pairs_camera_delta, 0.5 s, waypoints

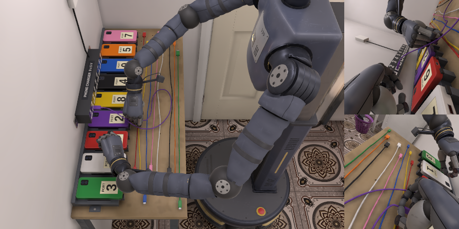R -127 29 1356, 6 58 82, -9 82 -57, 0, tips 18 38 107, 20 50 108, 7 46 62, -10 44 55, -22 42 50. L -247 110 1225, -63 1 78, -5 100 -5, 1, tips 17 -35 106, 18 -58 108, 6 -43 74, -10 -40 66, -21 -39 59. Base. Camera 1144, 0 -58 -82

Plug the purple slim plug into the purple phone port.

R: position x=+4 y=+1 z=-2 rotation rx=-11.0 ry=+0.0 rz=-0.1 thumb thumb_x=+0 thumb_y=+4 thumb_z=-2 index index_x=+1 index_y=-5 index_z=-3 middle middle_x=+0 middle_y=+0 middle_z=+2 ring ring_x=+0 ring_y=+0 ring_z=+0 little little_x=+1 little_y=+0 little_z=+1 | L: position x=+0 y=+0 z=+0 grip=-1 thumb thumb_x=+0 thumb_y=+0 thumb_z=+0 index index_x=+0 index_y=+0 index_z=+0 middle middle_x=+0 middle_y=+0 middle_z=+0 ring ring_x=+0 ring_y=+0 ring_z=+0 little little_x=+0 little_y=+0 little_z=+0 | base forward=+0 left=+0 turn_left=+0.0
